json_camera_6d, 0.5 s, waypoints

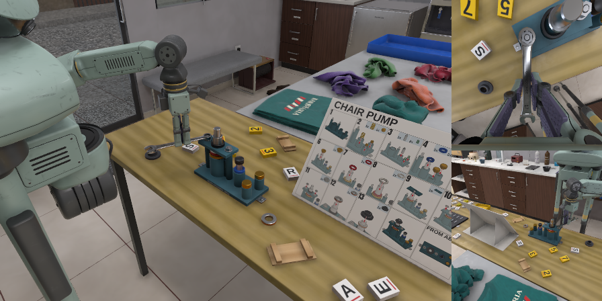R -128 -37 916, 3 84 54, 36 49 -79, 16. Base. Camera 598, -2 -84 -54
{"arm": {"position": [-0.128, -0.037, 0.916], "rotation": [0.934, -0.211, 0.289, 0.357, 0.493, -0.793], "gripper": 0.016}, "base": [0.000, 0.000, 0.000]}

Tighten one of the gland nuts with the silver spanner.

{"arm": {"position": [-0.133, -0.047, 0.932], "rotation": [0.991, -0.091, 0.098, 0.132, 0.536, -0.834], "gripper": 0.009}, "base": [0.000, 0.000, 0.000]}
